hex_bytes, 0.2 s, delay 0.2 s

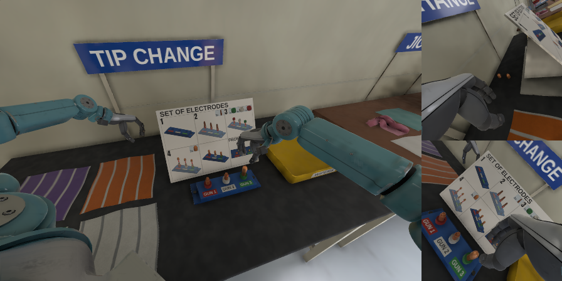R 131 387 390, 0 100 0, -48 0 88, 35, tips 15 22 124, 21 71 125, 4 72 125. L -334 416 545, 21 98 -4, -48 6 -87, 37, tips 15 -21 124, 21 -73 125, 4 -73 125. Base. Head 31 39. Camera 544, 0 63 78, 100 0 0

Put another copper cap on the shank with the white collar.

8008017FC800800800A2C8008008008008008008008008007297597FF81B83F7D49CF800800800800800800800800800800800800800800
